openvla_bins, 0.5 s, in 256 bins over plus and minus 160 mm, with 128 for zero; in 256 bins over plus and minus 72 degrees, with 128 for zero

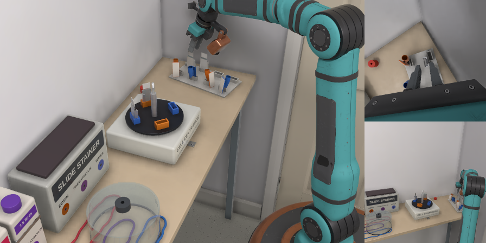R 45 -281 1755, -27 60 75, 65 -46 60, 22. Camera 943, 0 -80 -60

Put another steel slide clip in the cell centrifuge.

122 142 143 128 127 127 51
